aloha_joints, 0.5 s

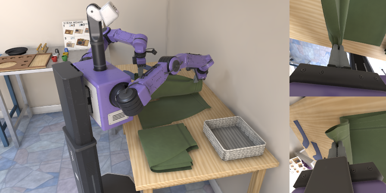R joints 113 -16 -7 40 66 -69 35, 708 -10 139, 21 52 -83, -32 -76 -56, 6. L joints 119 39 90 125 71 124 19, 346 104 240, 7 14 -99, -39 -91 -16, 4. Torso joints 668. Base. Camera -351 -1013 815, 47 73 -49, 83 -55 -2
[2.078, 0.681, 1.564, 2.179, 1.239, 2.166, 0.336, 0.04, 1.964, -0.273, -0.117, 0.695, 1.160, -1.208, 0.610, 0.06, 0.668, 0.000, 0.000, 0.000]

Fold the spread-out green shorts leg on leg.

[1.998, 0.436, 1.616, 2.130, 1.160, 2.231, 0.497, 0.05, 2.068, -0.236, -0.092, 0.914, 1.186, -1.132, 0.450, 0.06, 0.668, 0.000, 0.000, 0.000]
